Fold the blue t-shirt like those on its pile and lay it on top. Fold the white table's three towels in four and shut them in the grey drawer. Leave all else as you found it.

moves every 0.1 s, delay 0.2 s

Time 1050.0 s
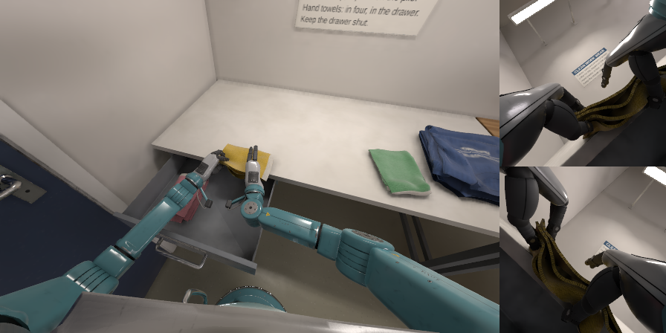C548 R502625361504561579504421561096t515500625i522616620m504623622e561595273 L475621365543556571471583452005t514465624i522446627m502445627e416603256 E505550

R500494498
R500496499
hold
hold
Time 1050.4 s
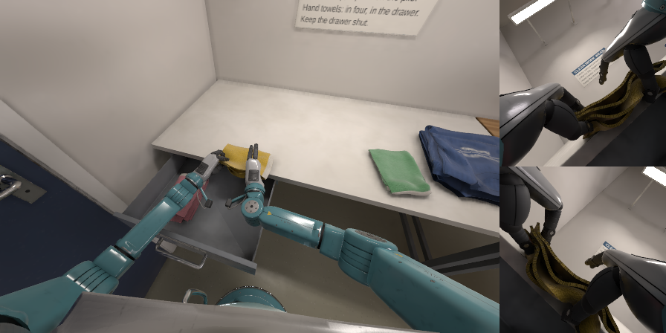C548 R503623361504561579504421561096t515500625i522616619m504623622e563595274 L475621365543556571471583452005t514465624i522446627m502445627e416603256 E505550

R500500500
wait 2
R500499499
R500498498
R499497497
R499496496
R499495495
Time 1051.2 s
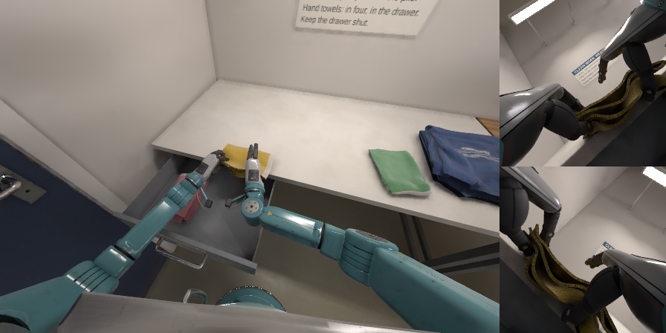C548 R503622360504561579504421561096t515500625i522616619m504623622e563595273 L475621365543556571471583452005t514465624i522446627m502445627e416603256 E505550

R499496495
R499497496
R499498498
hold
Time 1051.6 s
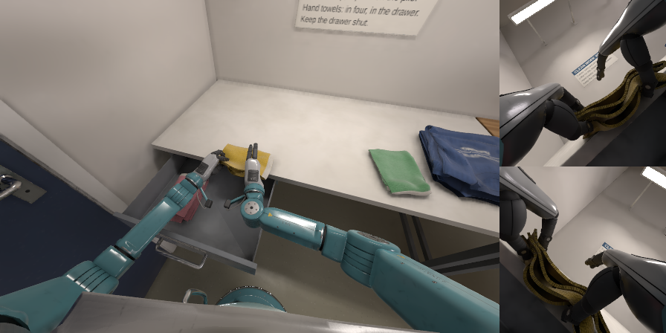C548 R502620358504561579504421561096t515500625i522617619m504623622e564596273 L475621365543556571471583452005t514465624i522446627m502445627e416603256 E505550

R500499500
hold
hold
hold
Ri499486506m500485504
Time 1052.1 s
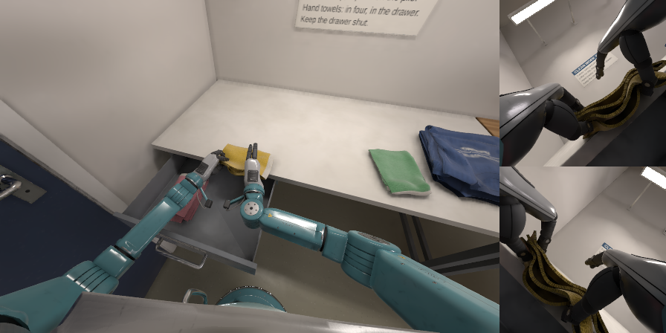C548 R502619358504561579504421561096t515500625i522617619m504623622e564596273 L475621365543556571471583452005t514465624i522446627m502445627e416603256 E505550

Ri500490505m500480506
Rm500480505
Ri500498501m500484502
Rm500490500
Rm500492499
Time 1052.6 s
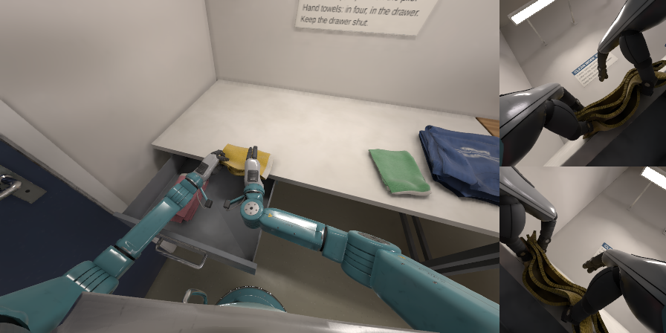C548 R502619358504561579504421561091t515500625i522605624m504605627e564596273 L475621365543556571471583452005t514465624i522446627m502445627e416603256 E505550

Ri500499500m500494498
Rm500495498
Ri500498500
Ri500496501
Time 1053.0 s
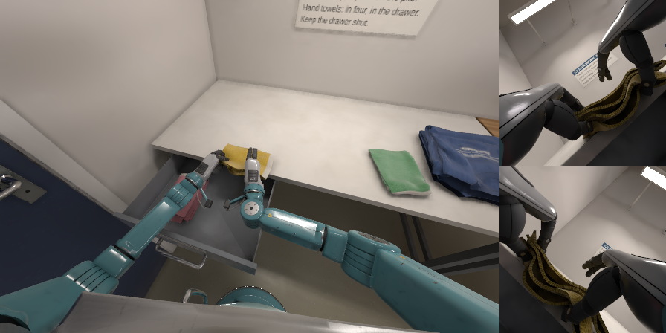C548 R502619358504561579504421561084t515500625i522605625m504593627e564596273 L475621365543556571471583452005t514465624i522446627m502445627e416603256 E505550

Ri500494501
Ri500494501
hold
R500501499t500504500i499497500m500495500
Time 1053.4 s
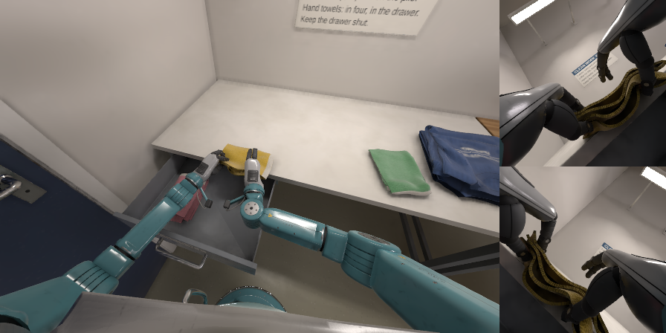C548 R502619358504561579504421561081t515500625i522600625m504590625e564596273 L475621365543556571471583452005t514465624i522446627m502445627e416603256 E505550

Ri499497500
R500502498i500497500m500495500
R500502498t500503500i500497500m500495500
R500503498t500503500i500497500m500495500
R500502498t500503500i500497500m500495500
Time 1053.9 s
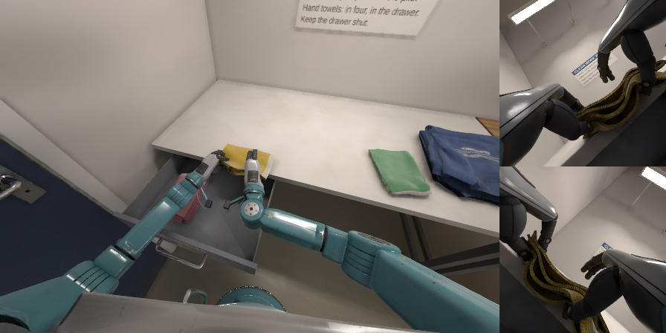C548 R502620357504561579504421561072t515503625i521594626m504586625e564596272 L475621365543556571471583452005t514465624i522446627m502445627e416603256 E505550

R499502498t500503500i500497500m500495500
R499502498t500503500i500497500m500495500
R500502498t500503500i500497500m500495500
R500502498t500504500i500497500m500495500
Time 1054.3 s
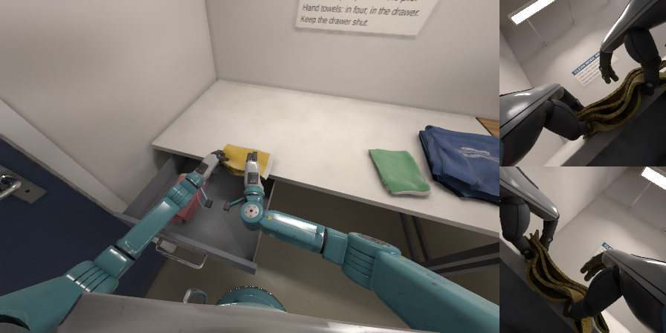C548 R502621356504561579504421561064t515506625i521590626m504580625e564596272 L475621365543556571471583452005t514465624i522446627m502445627e416603256 E505550

R500503498i500497500m500495500
R500503497t500504500i500497500m500495500
R500502497t500504500i500497500m500495500
R500502498t500504500i500496500m500495500
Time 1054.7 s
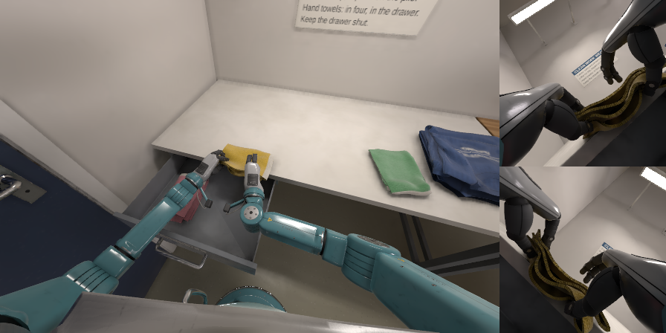C548 R502622356504561579504421561056t515510625i521587626m504574625e564597271 L475621365543556571471583452005t514465624i522446627m502445627e416603256 E505550

R500502498t500504500m500495500
R500502498t500504500i500496500m500495500
R500502498t500505500i500496500m500495500
R500503498t500505500i500496500m500495500
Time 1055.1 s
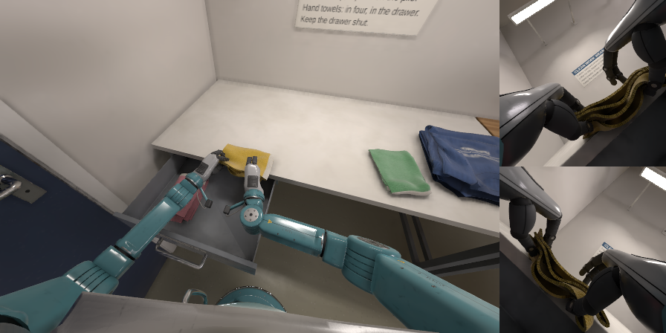C548 R502623354504561579504421561047t515514625i521583626m504568625e564597270 L475621365543556571471583452005t514465624i522446627m502445627e416603256 E505550

R500503498t500505500i500495500m500495500
R499502498t500505500i500495500m500495500
R499502498t500505500i500494500m500495500
R500502498t500505500i500494500m500495500
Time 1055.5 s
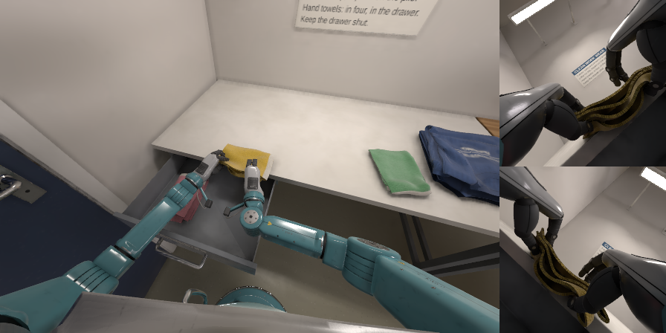C548 R502624354504561579504421561036t515519625i521578626m504562625e564598270 L475621365543556571471583452005t514465624i522446627m502445627e416603256 E505550

Rt500506500i500494500m500495500
Rt500506500i500493500m500494500
Rt500506500i500493500m500494500
Rt500506499i500493499m500493499
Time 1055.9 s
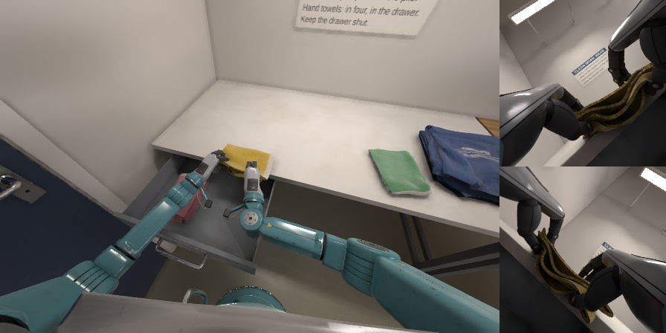C548 R502624353504561579504421561025t515524625i521571626m504557626e564598269 L475621365543556571471583452005t514465624i522446627m502445627e416603256 E505550

Rt500507500i500493500m500492499
Rt499507499i500494499m500492498
Rt499507499i500495500m500497498
Rt500502499i500494500
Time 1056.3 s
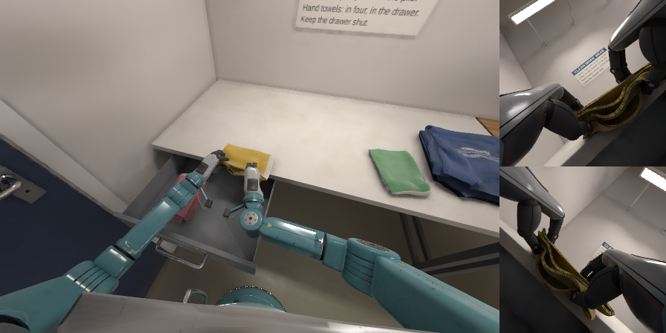C548 R502624353504561579504421561015t516529625i521563625m504553627e564598269 L475621365543556571471583452005t514465624i522446627m502445627e416603256 E505550

hold
Ri500494500
Ri500493499
Ri500492499
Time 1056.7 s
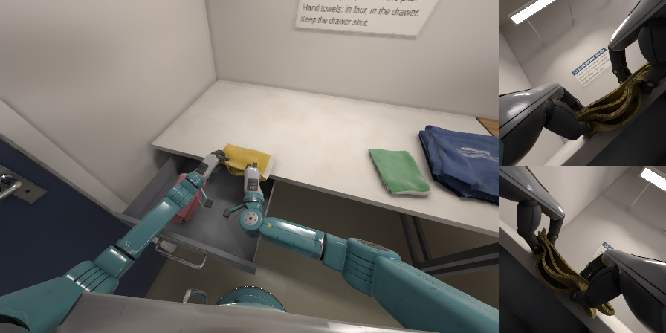C548 R502624353504561579503421561012t515529625i521558626m503554627e564598269 L475621365543556571471583452005t514465624i522446627m502445627e416603256 E505550

Ri500492498
Rt500508498i500495498m501496498
Rt502523493i498487494m501491496
Rt504536486i497479489m501487493
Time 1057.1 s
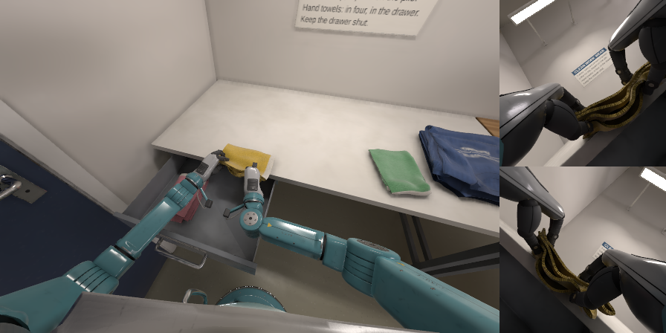C548 R502624353504561579504421561012t515527625i521553626m503553626e564598269 L475621365543556571471583452005t514465624i522446627m502445627e416603256 E505550

Rt505540482i497474487m501485492
Rt505539482
Ri497474487
Rm501485492
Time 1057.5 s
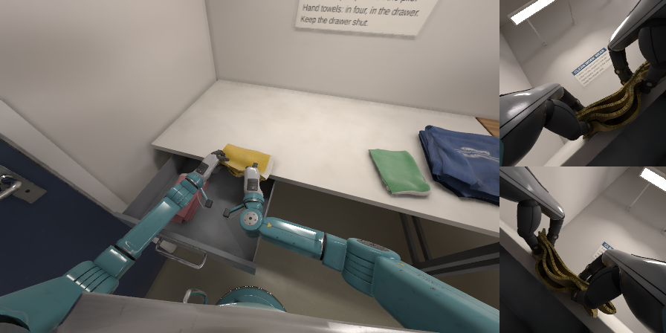C548 R502624353504561579504421561006t515531624i521553626m502551626e564598269 L475621365543556571471583452005t514465624i522446627m502445627e416603256 E505550

Rt504539482i497473486
R501500501499500500500i497473486 L499499501
R501496502498500500500m502484492e504497505 L500496502498500501500
R502491505497500500500t505540481 L500492503496500502500
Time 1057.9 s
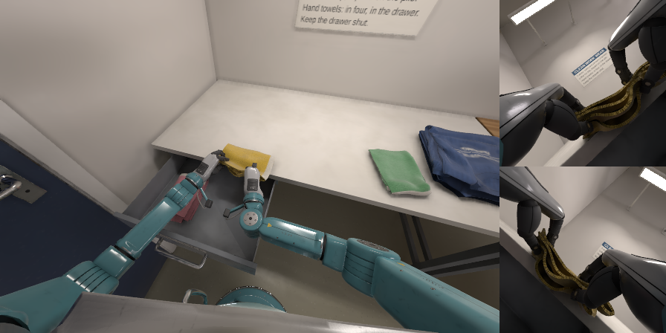C548 R502624353504561579504421561006t515531624i521552626m504551626e564598269 L475621365543556571471583452005t514465624i522446627m502445627e416603256 E505550

R503486507496500500500i497472485 L501488505494501503500
R504482508494500500500t505541481 L501485506493501504500
R504481508493500500500m502484491 L501484507492501505500
R504481508493500500500 L501483507492502505500
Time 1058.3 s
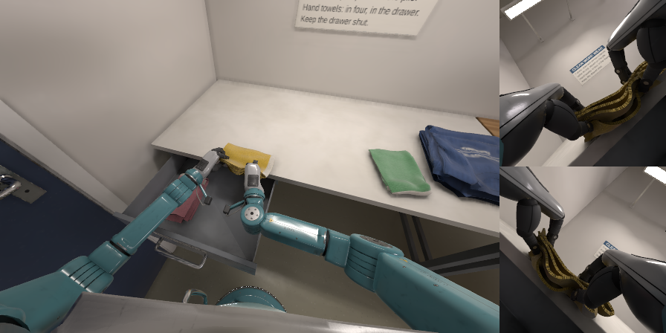C548 R502621354503564576504423564005t515531625i521552626m503550627e566596271 L475618366541561568468579448005t514465624i522446627m502445627e412601259 E505550

R504481509492500500500 L501482507493502505500e477470529
R504480510492500500500 L501482508493501505500e480468529
R504480510492500500500 L502481509492501505500e484467529
R504480509491499500500 L502481508492501506500
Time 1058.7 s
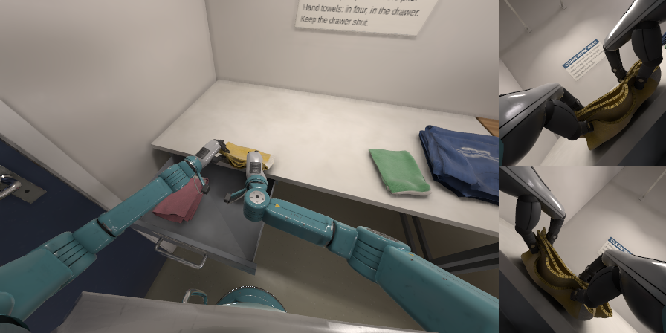C548 R504613357503572569504431572005t515531625i521552626m505550627e568594275 L476612368538571559462571440005t515465624i522446627m502445627e403591269 E505550

R504481508491499501500 L501481507492501506500
R504480506491500501500e502487513 L500481506492501505500
R503480504491500500500 L499480505492501505500
R502478503491500500500 L498479503491502506500
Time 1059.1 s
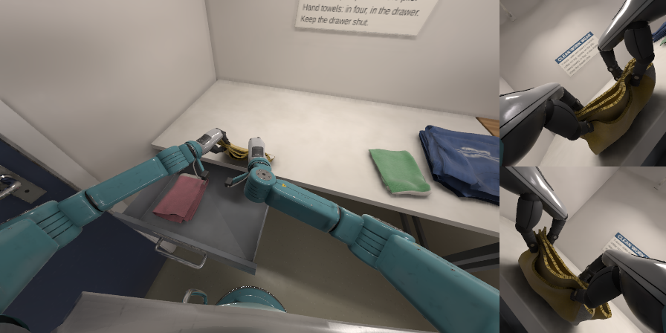C548 R505605361502580560503440580005t515530625i521551626m505550627e569589279 L477605371533580551456560433005t515466624i522446627m502446626e398578281 E505550

R501476501490500500500 L498476501491502506500
R500475499490499500500 L497475499491501506500
R500477497489499500500 L496477498491501507500
R500482496490500500500 L496481497492502507500m503515492
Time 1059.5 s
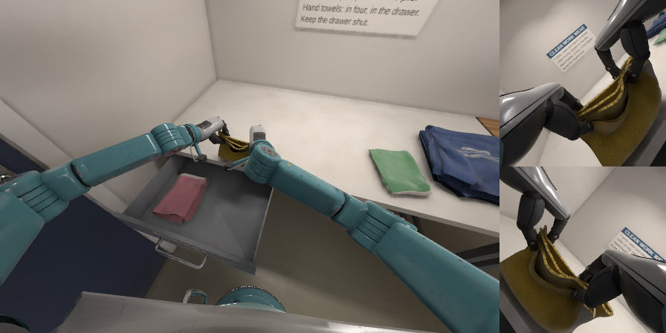C548 R505598362501587550503450586005t515530625i521551626m505550627e568584285 L477598372529587541451550429005t515466625i522447627m502446626e396565289 E505550

R499489494491500500500 L496488495493502505500
R498496492493500499500 L495494493495501504500
R498499490495500499500t505543480 L494498491496501503500e495490499
R497501488496500500500 L493500488497501503500t504460480e492492496
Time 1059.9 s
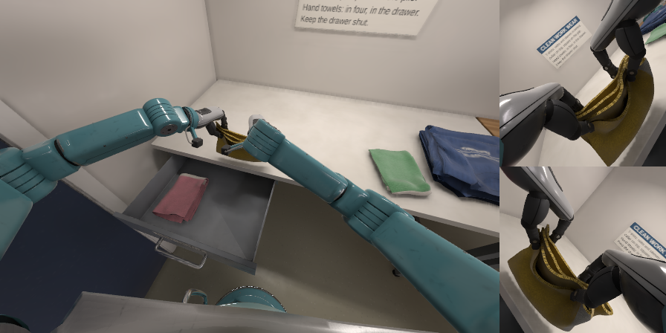C548 R504589359500593536502464593005t515530625i521551626m505549627e565580288 L476589369521593529445536424005t516466625i522447626m506446626e395555293 E505550

R496503485497500500500e499501499 L492501485498500502500e490495493
R495504482497501499500 L491504482497500502500
R494506479497501499500 L490506479497500502500
R494508479497501500500 L490507479498501502500
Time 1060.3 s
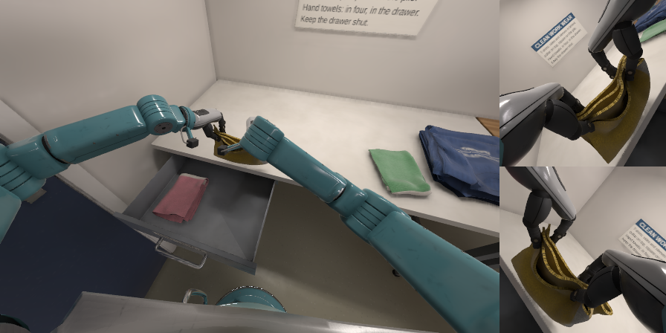C548 R503589355499595531501469595005t515530625i521551626m505549627e564580288 L475589365519595525443531424005t517466625i522447626m507447626e392553291 E505550

R496508482497500500500 L491506483498501502500
R498505488 L493505489
R500504494 L496503495
R501502498499501499500 L497501499
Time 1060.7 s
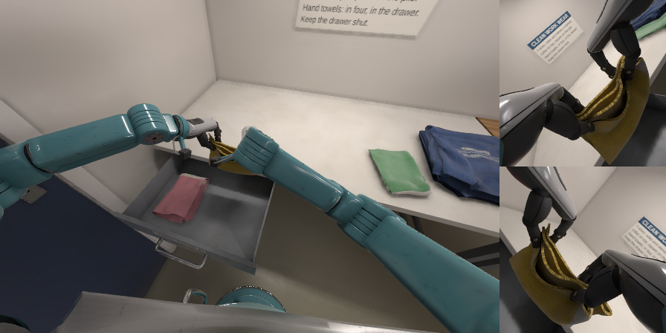C548 R500591346499596527501473596005t515530625i521551626m505549627e563582287 L471591355517596522442527423005t517467625i522447626m507447626e388553287 E505550

hold
hold
hold
hold
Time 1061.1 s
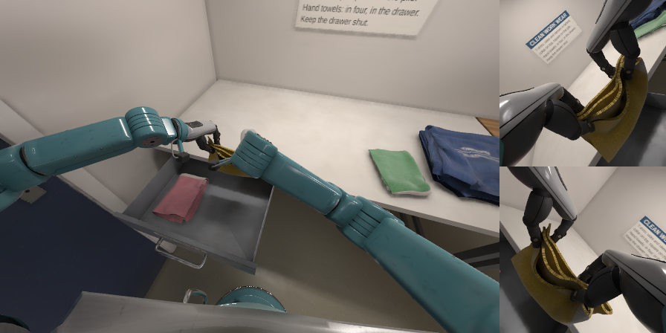C548 R499592344500596526501474596005t515530625i521551626m505549627e562583286 L471592354516596521442526423005t517467625i522447626m507447626e387553286 E505550

hold
hold
hold
hold
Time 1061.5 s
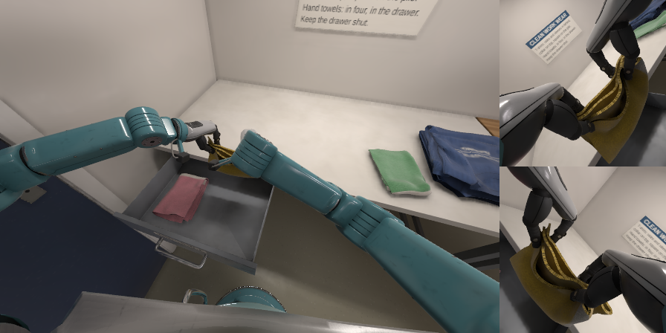C548 R499592344500597526501474597005t515530625i521551626m505549627e562583286 L471592354516596521442526423005t517467625i522447626m507447626e387553286 E505550

hold
hold
R502507501 L498507502
R502515502 L499514503
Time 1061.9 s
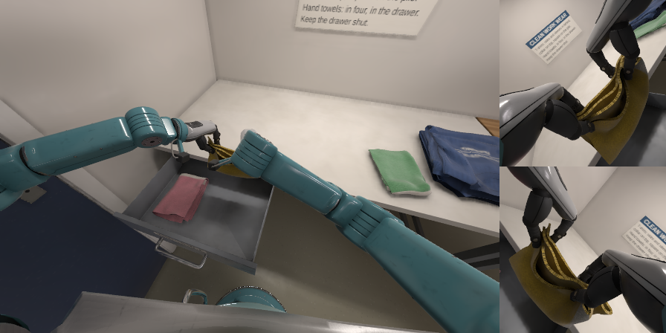C548 R499592344500597526501474597005t515530625i521551626m505549627e562583286 L471592354516596521442526423005t517467625i522447626m507447626e387553286 E505550

R502524504 L499522504
R502529505501500499500 L499528505501500500500
R502531504e507508492 L500530504
R502530503501501500500e506507493 L500530504
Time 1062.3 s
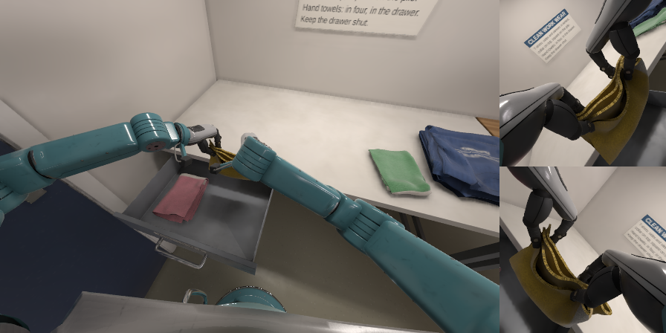C548 R499598345500597526501474597005t515530625i521551626m505549627e563585284 L471598354516596521442526423005t517467625i522447626m507447626e388555286 E505550

R502529503501501500500 L500528503501499500500
R502529502 L500528502
R501528501501500500500 L499527502501500499500
R501526501 L499526501
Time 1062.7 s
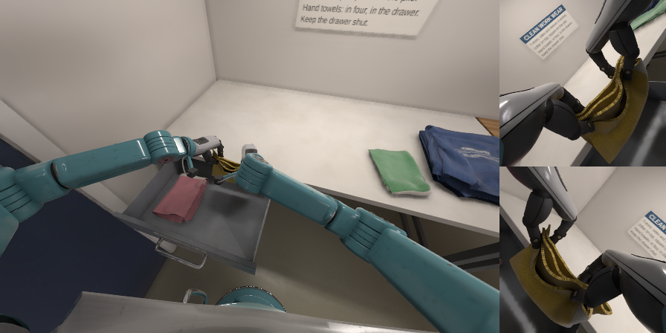C548 R499610347500596528502472596005t515530625i521551626m505549627e565588281 L472610356517596522442527423005t517467625i522447626m507447626e390561285 E505550

R501525500501500499500 L499524500
R501525500 L499524500501500500500
R501524499501500500500 L499524500
R500524498501500500500e501505494 L499523499501500499500
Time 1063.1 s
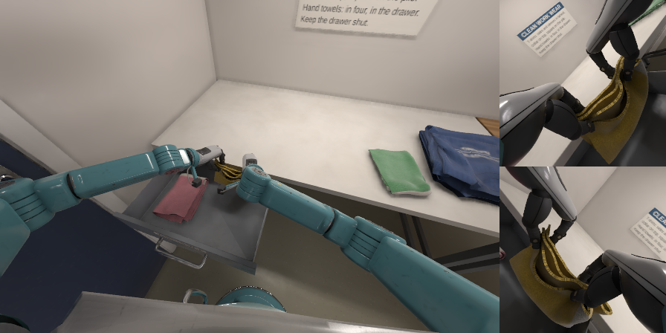C548 R500619347500596529501471596005t515530625i521551626m505549627e565591278 L472619356518596523443529423005t517467625i522447626m507447626e392567284 E505550

R500522498e500504495 L498520498
R500519497501501500500e499504495 L498518497501500500500
R499515495 L498515496
R499512494501500500500 L497512495501500500500
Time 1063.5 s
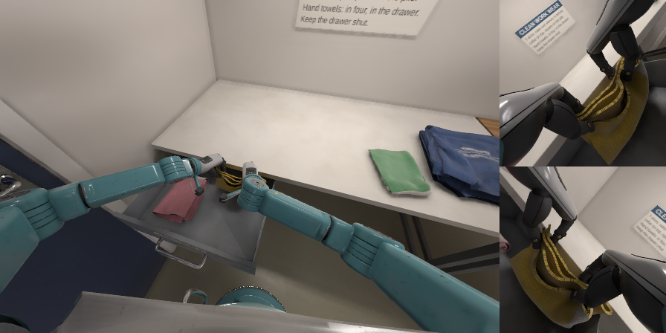C548 R499630347500595530501470595005t515530625i521551626m505549627e565594275 L472630356519595524443530424005t517467625i522447626m507447626e394572282 E505550

R497509492 L496509493
R497508489 L495507490
R496507488 L495506488
R496507487 L495506487
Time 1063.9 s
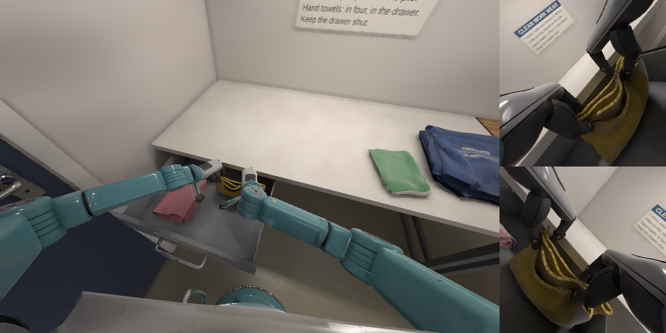C548 R499635345500595531502469595005t515530625i521551626m505549627e564595273 L471635354519595525443531424005t517467625i522447626m507447626e394576279 E505550

R496508488 L495507488
R497508489 L495508489
R497508490499500499500 L496508490499500501500e496499496
R497509490498500499500 L496508491
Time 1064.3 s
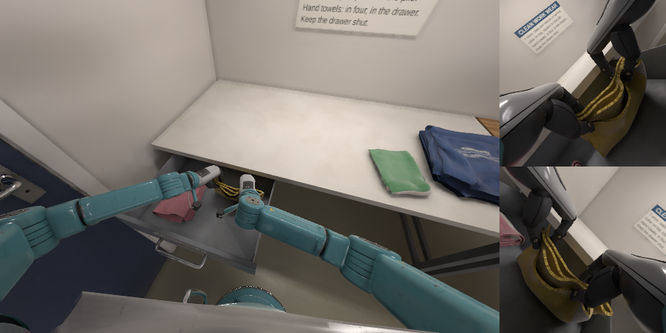C548 R497638339500595531502469595005t515530625i521551626m505549627e564598270 L469638348519595525443531424005t517467625i522447626m507447626e392577275 E505550

R497509490 L496508491499500501500
R497509490499500500500 L496510490
R497510491499500500500 L495510491499500501500
R497510491498500500500 L496509492499500501500
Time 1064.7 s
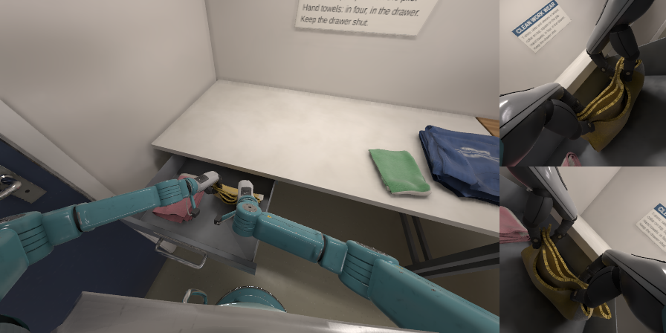C548 R495642335500595530501470595005t515530625i521551626m505549627e563599268 L468641344518596524443530424005t517467625i522447626m507447626e391578273 E505550

R498508493 L497508493
R499506495 L497506495
hold
R500502499 L499501500499500500500
